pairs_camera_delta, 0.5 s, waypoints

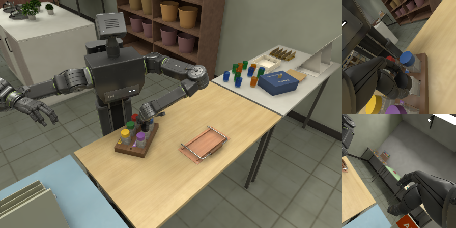R -439 29 858, 45 80 40, 82 -19 -54, 55, tips 12 6 104, 20 73 105, 5 73 105, -8 34 55, -18 33 50. L -141 69 1312, -2 79 61, 44 56 -70, 39, tips 13 -12 105, 20 -64 105, 5 -64 105, -8 -34 48, -18 -34 44. Base. Camera 970, 2 -79 -61

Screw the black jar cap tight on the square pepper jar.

R: position x=+1 y=-1 z=+0 grip=-1 thumb thumb_x=+0 thumb_y=+0 thumb_z=+0 index index_x=+0 index_y=+0 index_z=+0 middle middle_x=+0 middle_y=+1 middle_z=+0 ring ring_x=+0 ring_y=+0 ring_z=-1 little little_x=+0 little_y=+0 little_z=+0 | L: position x=+0 y=-1 z=+0 rotation rx=+0.0 ry=+3.3 rz=+2.6 grip=+7 thumb thumb_x=+0 thumb_y=+3 thumb_z=+0 index index_x=+0 index_y=-4 index_z=+0 middle middle_x=+0 middle_y=-4 middle_z=+0 ring ring_x=+0 ring_y=+1 ring_z=+1 little little_x=+0 little_y=+1 little_z=+1 | base forward=+0 left=+0 turn_left=+0.0
